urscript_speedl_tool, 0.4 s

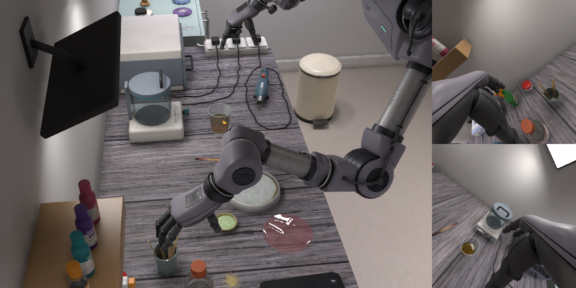R 71 841 1527, 0 100 0, -99 0 -10, 71, tips 15 -12 123, 26 104 125, 5 44 79, -11 40 71, -27 36 66. L -60 849 723, 0 100 0, 99 0 10, 96, tips 15 12 123, 26 -105 124, 5 -106 125, -16 -106 122, -40 -102 103. Base. Camera 1154, 0 64 77, 100 1 0

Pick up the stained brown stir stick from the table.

speedl(in_tool([0.009, 0.006, 0.010, 0.00, 0.00, -0.04]), a=5) # right
rq_move(93) # right
set_thumb([0.000, 0.017, 0.002]) # right
set_index([-0.003, -0.029, 0.003]) # right
set_middle([0.000, 0.001, -0.012]) # right
set_ring([0.000, 0.002, -0.009]) # right
set_little([0.000, 0.000, -0.010]) # right
speedl(in_tool([0.000, 0.000, 0.000, 0.00, 0.00, 0.00]), a=5) # left
rq_move(0) # left
set_thumb([0.000, 0.000, 0.000]) # left
set_index([0.000, 0.000, 0.000]) # left
set_middle([0.000, 0.000, 0.000]) # left
set_ring([0.000, 0.000, 0.000]) # left
set_little([0.000, 0.000, 0.000]) # left
set_base([0.000, 0.000, 0.000])
